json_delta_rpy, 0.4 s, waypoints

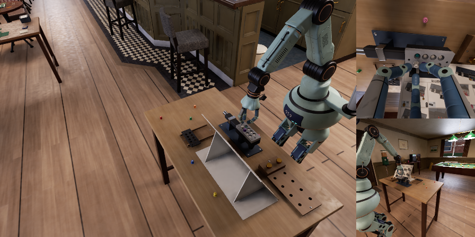R 444 32 154, 17 3 -99, 38 92 9, 19, tips 0 -18 146, 15 9 146, -15 9 147. Base. Camera 1058 739 1003, -24 -70 -67, -92 39 -8

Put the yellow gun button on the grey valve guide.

{"arm": {"position": {"x": -28.0, "y": -8.2, "z": 5.8}, "rotation": {"roll": 0.0, "pitch": 2.6, "yaw": -39.1}, "thumb": {"thumb_x": 0.0, "thumb_y": 0.7, "thumb_z": 0.0}, "index": {"index_x": -0.7, "index_y": -0.1, "index_z": 0.1}, "middle": {"middle_x": -0.1, "middle_y": 0.0, "middle_z": 0.0}}}
